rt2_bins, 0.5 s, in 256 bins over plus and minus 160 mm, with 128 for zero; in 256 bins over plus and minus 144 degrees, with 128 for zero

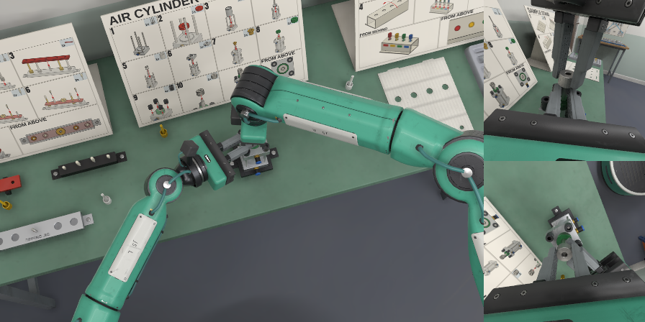R 701 27 181, 0 0 -100, -94 35 0, 24. L 699 36 151, 27 -95 -14, -96 -27 -1, 11. Camera 291 169 1373, 29 -8 -95, -28 -96 0

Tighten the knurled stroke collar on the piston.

0 128 128 128 128 128 127 165 128 128 128 128 128 128 237
